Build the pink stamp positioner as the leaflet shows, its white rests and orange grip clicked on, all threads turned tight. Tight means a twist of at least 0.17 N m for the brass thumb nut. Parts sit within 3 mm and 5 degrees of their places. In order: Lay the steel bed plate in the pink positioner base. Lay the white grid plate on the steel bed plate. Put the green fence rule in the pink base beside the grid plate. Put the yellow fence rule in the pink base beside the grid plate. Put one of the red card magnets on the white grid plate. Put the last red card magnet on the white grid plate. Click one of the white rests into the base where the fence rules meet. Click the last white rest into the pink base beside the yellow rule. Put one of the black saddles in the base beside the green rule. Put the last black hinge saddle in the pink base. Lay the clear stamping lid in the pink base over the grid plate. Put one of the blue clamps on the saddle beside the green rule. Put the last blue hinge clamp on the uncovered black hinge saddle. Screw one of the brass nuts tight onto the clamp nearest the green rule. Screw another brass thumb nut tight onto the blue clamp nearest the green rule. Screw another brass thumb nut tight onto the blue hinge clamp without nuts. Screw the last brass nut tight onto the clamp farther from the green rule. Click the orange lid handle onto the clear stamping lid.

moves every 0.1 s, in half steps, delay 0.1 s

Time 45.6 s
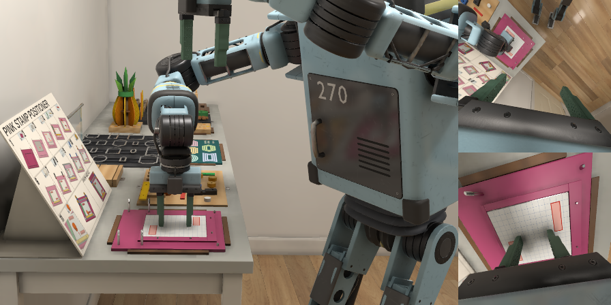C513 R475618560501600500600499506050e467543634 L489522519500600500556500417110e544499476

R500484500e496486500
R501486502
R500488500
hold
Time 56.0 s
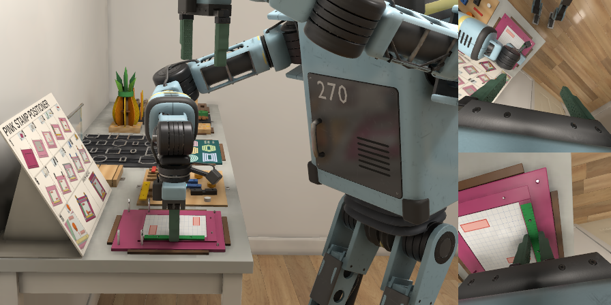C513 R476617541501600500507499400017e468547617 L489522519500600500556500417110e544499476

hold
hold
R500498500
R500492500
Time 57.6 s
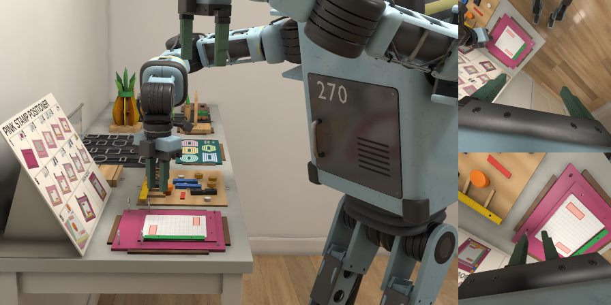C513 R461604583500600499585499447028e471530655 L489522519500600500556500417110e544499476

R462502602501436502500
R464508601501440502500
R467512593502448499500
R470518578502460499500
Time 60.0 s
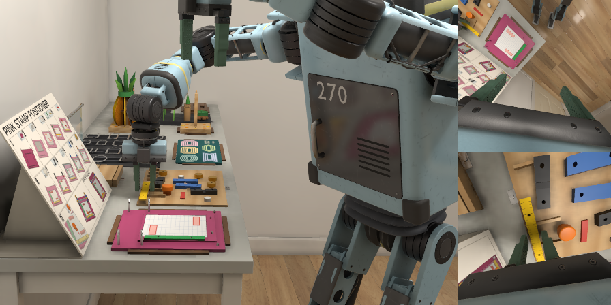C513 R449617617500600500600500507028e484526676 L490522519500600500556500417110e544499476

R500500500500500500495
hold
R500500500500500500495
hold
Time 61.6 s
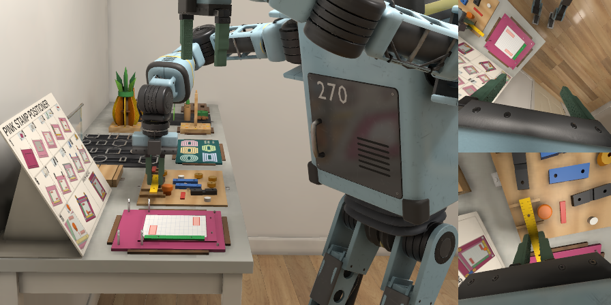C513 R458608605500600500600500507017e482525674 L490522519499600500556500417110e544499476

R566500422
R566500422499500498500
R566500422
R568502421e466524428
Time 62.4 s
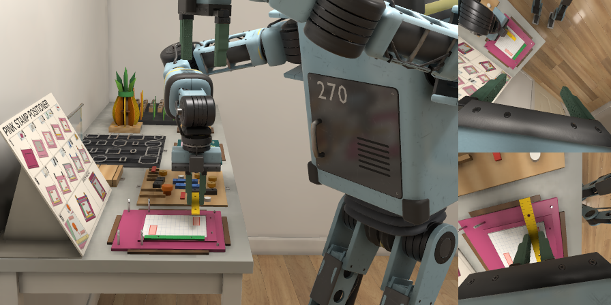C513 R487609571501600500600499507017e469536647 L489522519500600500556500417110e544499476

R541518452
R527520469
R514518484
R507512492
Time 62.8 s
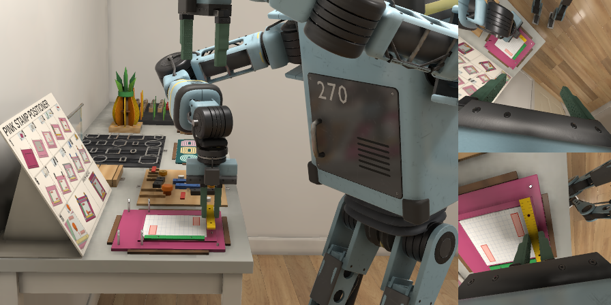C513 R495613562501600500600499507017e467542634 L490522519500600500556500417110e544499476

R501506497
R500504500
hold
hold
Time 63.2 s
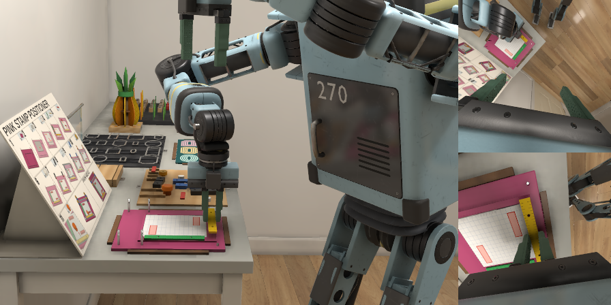C513 R495615562501600500600499507017e468544632 L490522519500600500556500417110e544499476

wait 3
R498504501
R499508503e499496498
R499510503
R500508500
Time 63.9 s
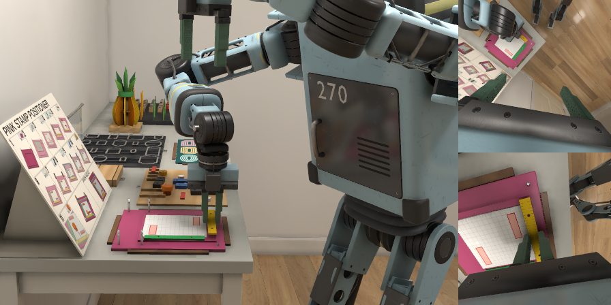C513 R495616562501600500600499507017e468543632 L490522519500600500556500417110e544499476

R500510500
hold
R500504500
hold
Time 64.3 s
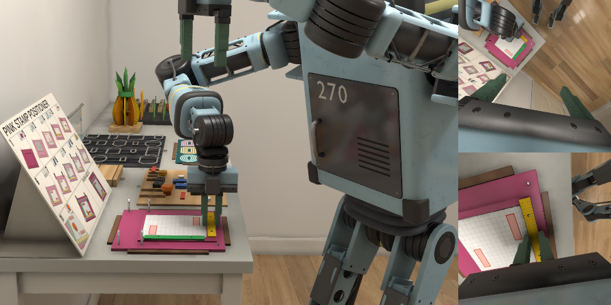C513 R495617562501600500600499507017e468544632 L489522519500600500556500417110e544499476

hold
hold
R500500500500500500510
R500500500500500500508
hold
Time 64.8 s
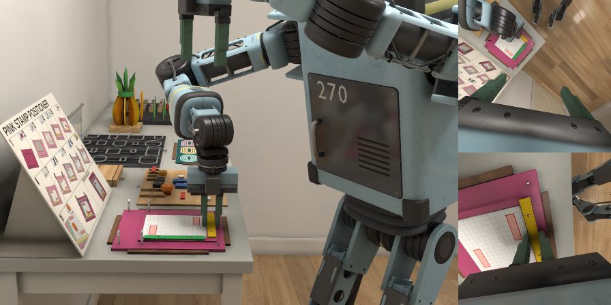C513 R495617562501600500600499507025e468544632 L489522519500600500556500417110e544499476

hold
R500496500
R501492502
R499484507
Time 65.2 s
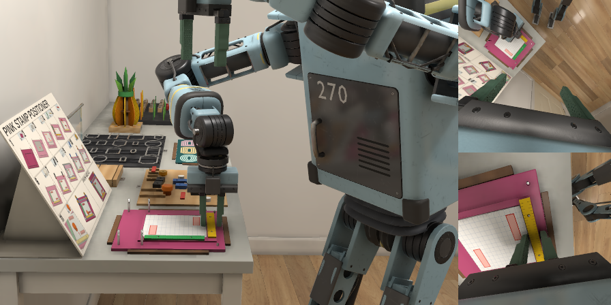C513 R495617562501600500600499507025e468544632 L489522519500600500556500417110e544499476

R493476517
R486470534500502500500
R476470555
R470474574500500500495
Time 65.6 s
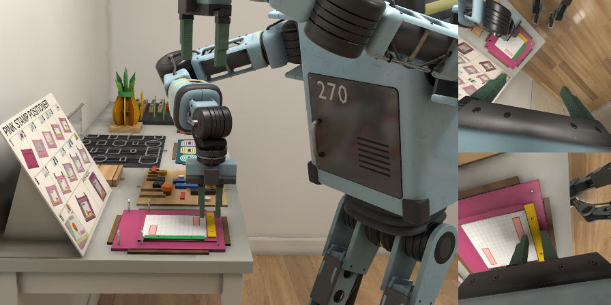C513 R493612566501600500600499506025e468541637 L490522519500600500556500417110e544499476

R465482590500500500500
R462488598500502500495
R461490600
R461492600
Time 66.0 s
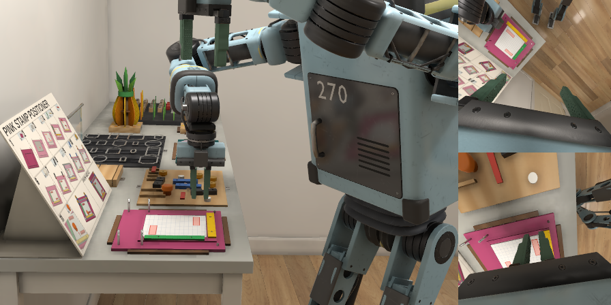C513 R486608584501600500600499506017e473533658 L489522519500600500556500417110e544499476

R460496599500502500500
R465500590
R468506579
R476510559
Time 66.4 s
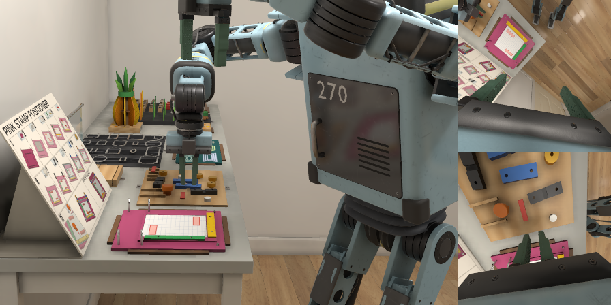C513 R478607606501600499600500505017e486525678 L490522519500600500556500417110e544499476

R485512537
R493510517
R498506505
R498504501
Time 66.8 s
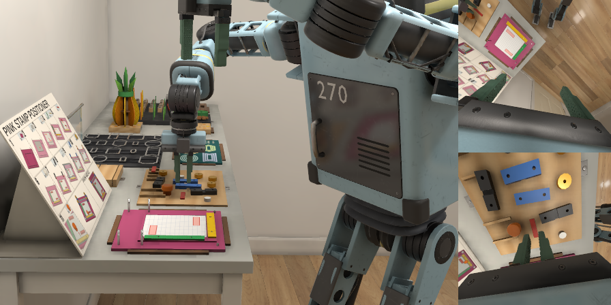C513 R474609615501600500600499505017e491522683 L490522519500600500556500417110e544499476

hold
hold
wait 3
R500504500
R500512500
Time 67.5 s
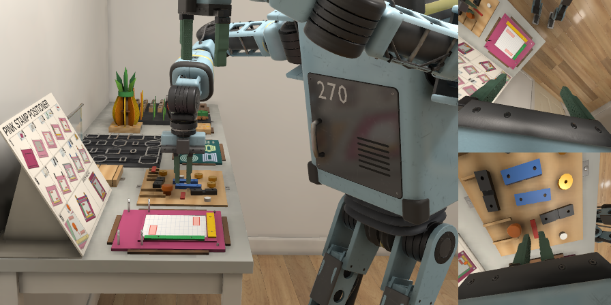C513 R474610615500600500600500505017e491522683 L490522519500600500556500417110e544499476

R502522499500502500500
R502530499
R500532500
R500528500
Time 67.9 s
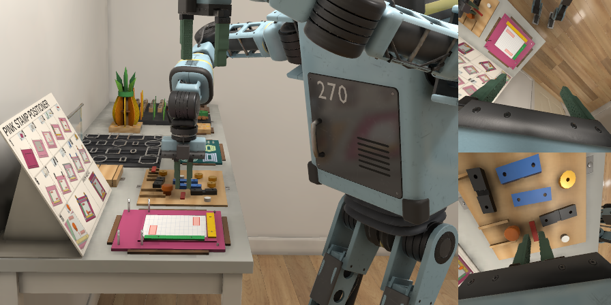C513 R474614615500600500600500504017e489524682 L490522519500600500556500417110e544499476

R501520502
R500512500
R500506500
hold
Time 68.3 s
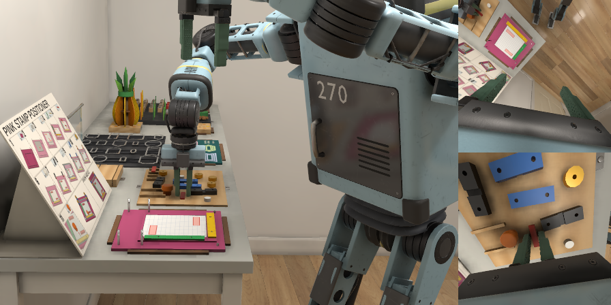C513 R474619615500600500600500504017e488525680 L490522519500600500556500417110e544499476

hold
R500500500500500500495
hold
R500500500500500500496
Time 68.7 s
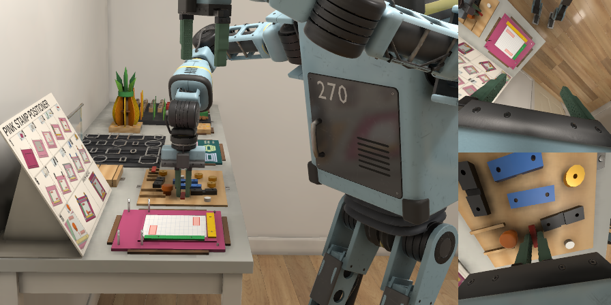C513 R474619615500600500600500504012e488525680 L490522519500600500556500417110e544499476

hold
hold
R500494500
R500488500500500500497
R499480494
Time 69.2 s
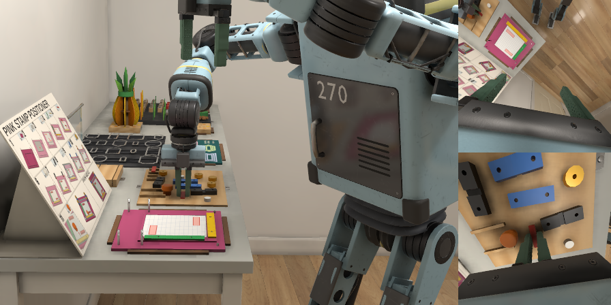C513 R474618615500600500600500504011e488525680 L489522519500600500556500417110e544499476

R495472482
R492468462
R491470442e465506462
R487480421e450514442
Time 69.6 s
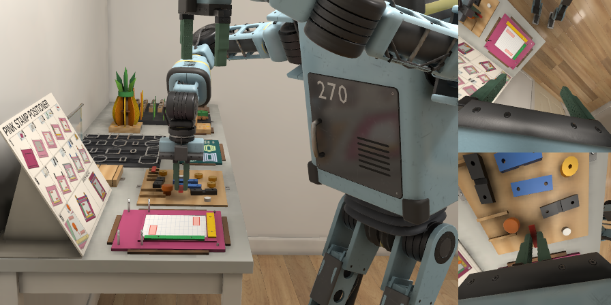C513 R473612609500600499600500504011e487525679 L490522519500600500556500417110e544499476

R482486406
R482492399502498499500
R482496397
R481498395500498500500
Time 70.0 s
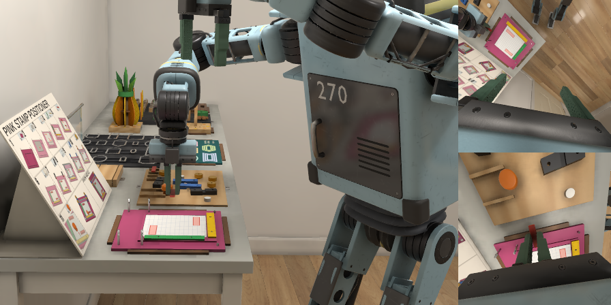C513 R469609588501600500600499505011e476529664 L489522519500600500556500417110e544499476

R482500397
R482504399
R483508401498498501500e477514406
R484512416
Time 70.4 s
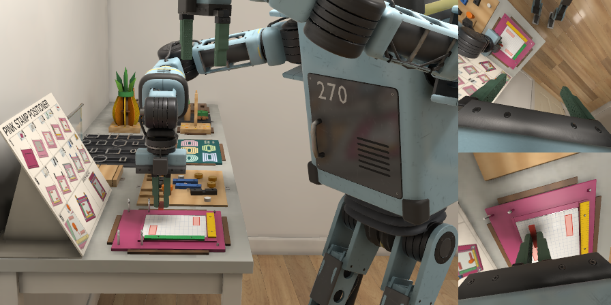C513 R466610566501600500600499505011e467535643 L489522519500600500556500417110e544499476

R489516434
R493518456
R494516476
R497512490
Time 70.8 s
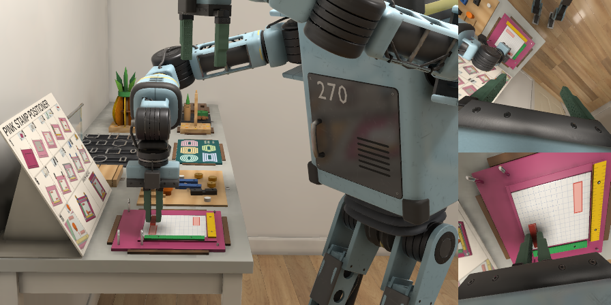C513 R463613553501600500600499506011e465538628 L489522519500600500556500417110e544499476

R499508498
hold
hold
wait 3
R502504499
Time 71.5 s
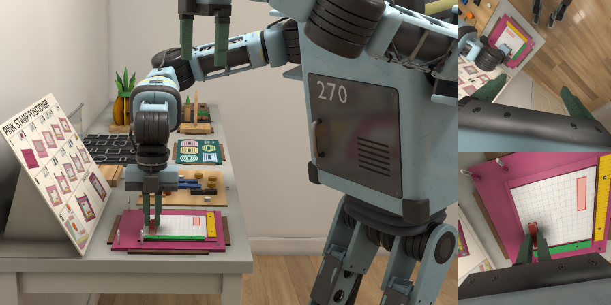C513 R463615552501600500600499506011e465539627 L489522519500600500556500417110e544499476

R502506499
R503510501
R503512501
R500510500
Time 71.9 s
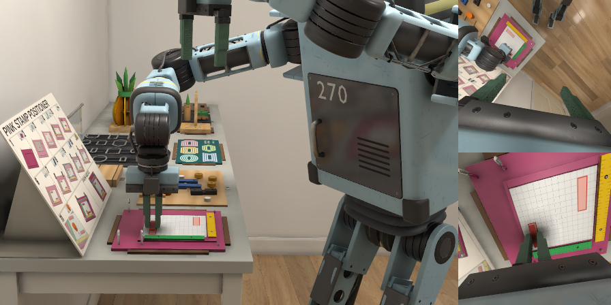C513 R463616552501600500600499506011e466539627 L490522519500600500556500417110e544499476

R499504498
R500502500500498500500
hold
hold
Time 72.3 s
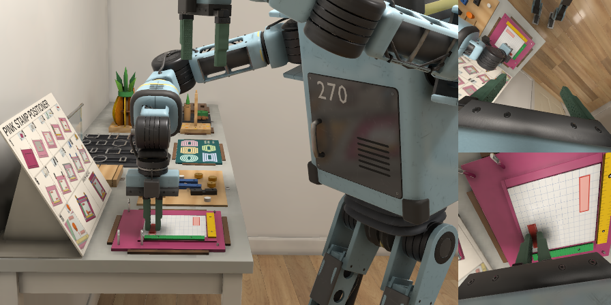C513 R463618552501600500600499506011e466540626 L489522519500600500556500417110e544499476

hold
hold
R500500500500500500508
hold
hold
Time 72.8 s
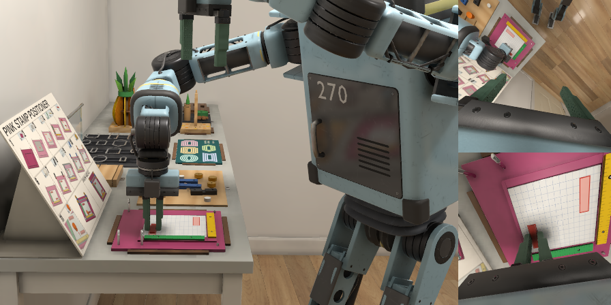C513 R464618552501600500600499507019e466540626 L489522519500600500556500417110e544499476

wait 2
R500494500
R500488500
R498478510
R497470524
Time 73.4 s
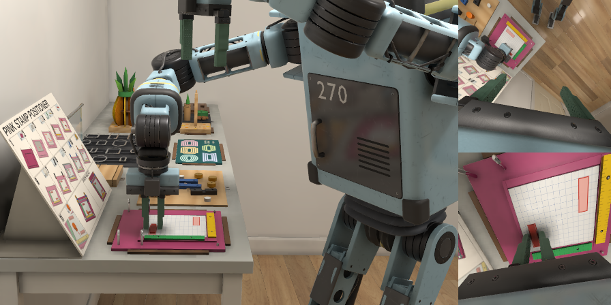C513 R464616552501600500600499507019e466539627 L489522519500600500556500417110e544499476

R493466548
R491468570
R487474590e511470584
R486482601500500500503e519468591
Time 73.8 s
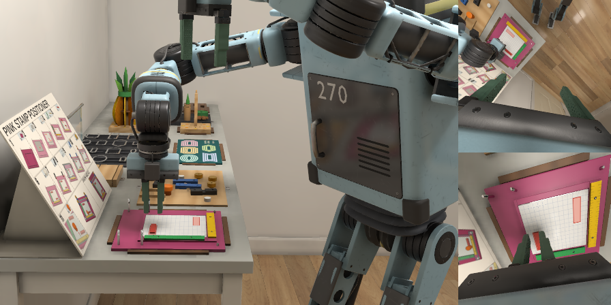C513 R462609562501600500600499507019e466535637 L489522519500600500556500417110e544499476

R486488606
R486490606
R485494608
R485494607
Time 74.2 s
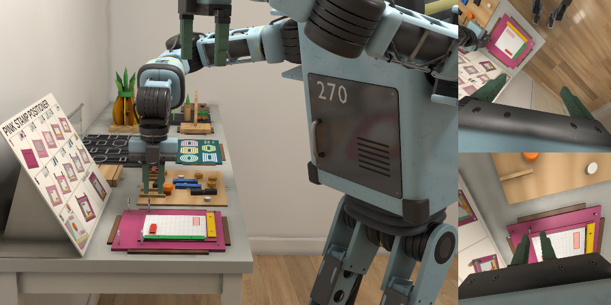C513 R459606585500600499600500507022e472529658 L490522519499600500556500417110e544499476

R486496606
R487498607
R485498608
R485500608
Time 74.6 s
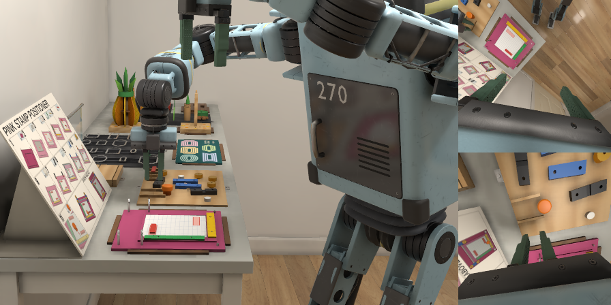C513 R456605608500600499600500507022e483524676 L489522519500600500556500417110e544499476

R485502607
R486502606
R486504606
R487506607
